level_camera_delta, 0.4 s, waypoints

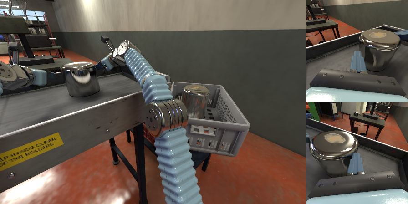R -277 152 654, -81 36 46, 37 -30 88, 0. L -433 159 522, -11 27 96, 98 19 6, 0. Head -40 29. Camera 1172, 0 48 88, 100 0 0

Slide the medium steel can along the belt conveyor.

R517500491499517495500 L497499510506500500500
